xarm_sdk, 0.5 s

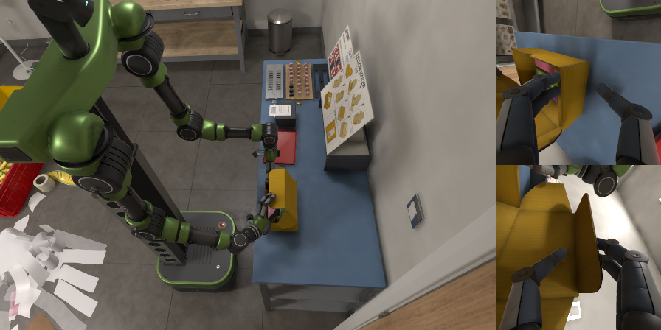R 506 -47 986, 48 82 31, -55 1 84, 35, tips 0 -26 145, 12 28 147, -12 24 147. L 483 132 867, -1 -65 -76, 1 76 -65, 53, tips 0 35 146, 12 -35 147, -12 -34 146. Base. Camera 525 -636 2155, -10 54 -83, 99 5 -9
right.set_servo_cartesian([506.0, -47.0, 986.1, 69.8, 26.8, 140.2])
right.set_gripper_position(234)
right.move_thumb(0.0, -25.7, 145.4)
right.move_index(11.5, 28.0, 147.1)
right.move_middle(-11.5, 24.4, 146.6)
left.set_servo_cartesian([483.5, 132.5, 867.1, -139.6, 0.1, 179.4])
left.set_gripper_position(356)
left.move_thumb(0.0, 35.4, 145.7)
left.move_index(11.5, -34.6, 147.0)
left.move_middle(-11.5, -34.3, 146.4)
base.move(0.0, 0.0, 0.0)

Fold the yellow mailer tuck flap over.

right.set_servo_cartesian([520.8, -46.8, 951.6, 69.5, 27.7, 140.5])
right.set_gripper_position(123)
right.move_thumb(0.0, -25.2, 146.1)
right.move_index(11.5, 16.5, 144.7)
right.move_middle(-11.5, 24.9, 147.0)
left.set_servo_cartesian([482.7, 132.6, 863.7, -140.1, -0.1, 179.4])
left.set_gripper_position(254)
left.move_thumb(0.0, 35.8, 145.8)
left.move_index(11.5, -28.4, 145.8)
left.move_middle(-11.5, -29.0, 146.5)
base.move(0.1, 0.1, 0.0)
